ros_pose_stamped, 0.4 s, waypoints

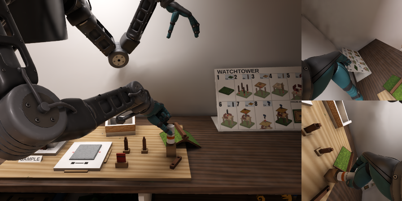R 418 57 113, 64 0 -77, 1 100 0, 12, tips 15 27 124, 16 64 126, 6 44 66, -10 41 58. L 487 315 432, 0 0 -100, -100 0 0, 96, tips 15 12 123, 21 -106 124, 4 -106 125, -13 -107 122. Base. Camera 405 -710 456, -6 96 -29, 100 5 -4
right_pose: {position: {x: 0.4177, y: 0.0566, z: 0.1134}, orientation: {x: 0.004, y: 0.940, z: 0.001, w: 0.342}}
right_gripper: {position: 0.0116}
right_thumb: {thumb_x: 0.0150, thumb_y: 0.0272, thumb_z: 0.1244}
right_index: {index_x: 0.0157, index_y: 0.0640, index_z: 0.1255}
right_middle: {middle_x: 0.0064, middle_y: 0.0437, middle_z: 0.0661}
right_ring: {ring_x: -0.0098, ring_y: 0.0412, ring_z: 0.0581}
left_pose: {position: {x: 0.4872, y: 0.3151, z: 0.4321}, orientation: {x: -0.707, y: 0.707, z: 0.000, w: 0.000}}
left_gripper: {position: 0.0960}
left_thumb: {thumb_x: 0.0150, thumb_y: 0.0120, thumb_z: 0.1231}
left_index: {index_x: 0.0211, index_y: -0.1056, index_z: 0.1242}
left_middle: {middle_x: 0.0040, middle_y: -0.1062, middle_z: 0.1253}
left_ring: {ring_x: -0.0126, ring_y: -0.1069, ring_z: 0.1215}
base: {forward: 0.0000, left: 0.0000, turn_left: 0.000}

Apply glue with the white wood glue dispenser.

right_pose: {position: {x: 0.3984, y: 0.0514, z: 0.1548}, orientation: {x: 0.007, y: 0.941, z: -0.001, w: 0.338}}
right_gripper: {position: 0.0000}
right_thumb: {thumb_x: 0.0163, thumb_y: 0.0451, thumb_z: 0.1193}
right_index: {index_x: 0.0181, index_y: 0.0471, index_z: 0.1202}
right_middle: {middle_x: 0.0064, middle_y: 0.0447, middle_z: 0.0635}
right_ring: {ring_x: -0.0098, ring_y: 0.0416, ring_z: 0.0562}
left_pose: {position: {x: 0.4873, y: 0.3149, z: 0.4322}, orientation: {x: -0.707, y: 0.707, z: 0.000, w: 0.000}}
base: {forward: -0.0004, left: 0.0000, turn_left: 0.000}
